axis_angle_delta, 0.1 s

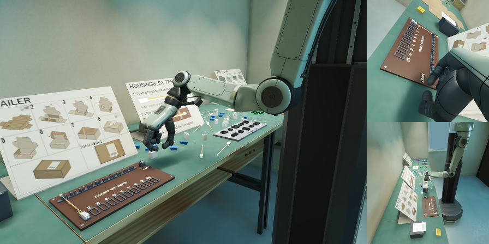R 249 -414 838, 1 0 -100, 99 -14 1, 5, tips 22 39 129, 24 74 131, 8 52 89, -14 48 79. Base. Camera 730 224 1157, -66 -70 -26, -73 69 -2

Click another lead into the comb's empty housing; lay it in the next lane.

position: 0.1 0.0 0.0; rotation: 0.31 0.95 0.07 0.1; gripper: 0.5; thumb: 0.0 0.0 0.0; index: 0.1 0.0 0.0; middle: 0.0 0.0 0.0; ring: 0.0 0.0 -0.1
base: 0.1 0.0 -4.6
